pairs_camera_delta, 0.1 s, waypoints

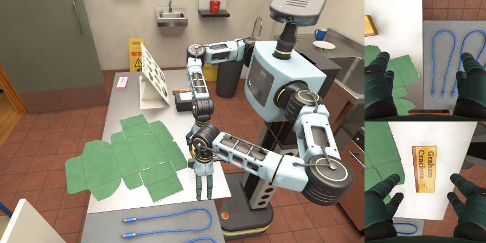R 82 106 989, -2 74 67, 97 -16 20, 81, tips 19 -48 131, 19 49 131, -19 49 131, -19 -49 131. L 66 214 769, -2 75 66, 13 66 -74, 112, tips 19 66 131, 19 -66 131, -19 -66 131, -19 66 131. Base. Camera 834, 2 -75 -66

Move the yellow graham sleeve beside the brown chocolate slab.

R: position x=-1 y=+32 z=+27 rotation rx=-0.2 ry=+0.4 rz=+0.0 grip=+1 thumb thumb_x=+0 thumb_y=-1 thumb_z=+0 index index_x=+0 index_y=+1 index_z=+0 middle middle_x=+0 middle_y=+0 middle_z=+0 ring ring_x=+0 ring_y=+0 ring_z=+0 | L: position x=+0 y=+1 z=+0 rotation rx=+0.3 ry=-0.4 rz=+0.0 index index_x=+0 index_y=+0 index_z=+0 middle middle_x=+0 middle_y=+0 middle_z=+0 | base forward=+0 left=+1 turn_left=+0.0
